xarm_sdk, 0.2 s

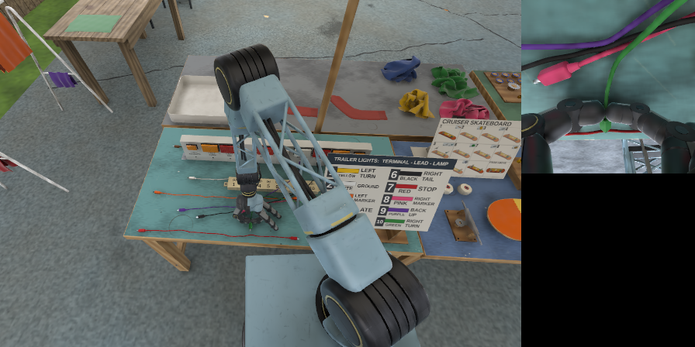R 442 231 853, -33 -3 -94, -8 -99 6, 0, tips 0 -16 155, 30 123 158, 0 7 157, -30 110 168. Base. Head -2 57. Camera 10 201 1908, 55 -2 -83, -3 -100 0
arm.set_servo_cartesian([441.6, 230.6, 853.5, 176.5, 19.2, -5.9])
arm.set_gripper_position(0)
arm.move_thumb(0.0, -15.6, 155.3)
arm.move_index(30.3, 123.1, 158.5)
arm.move_middle(0.0, 6.9, 156.8)
arm.move_ring(-30.3, 110.3, 168.3)
base.move(0.0, 0.0, 0.0)
head.move(-1.6, 56.6)

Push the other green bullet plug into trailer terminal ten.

arm.set_servo_cartesian([441.7, 230.7, 853.3, 176.5, 19.2, -5.9])
arm.move_thumb(0.0, -7.6, 153.3)
arm.move_index(30.3, 116.8, 163.7)
arm.move_middle(0.0, -3.2, 152.3)
arm.move_ring(-30.3, 102.3, 173.3)
head.move(-1.7, 56.6)
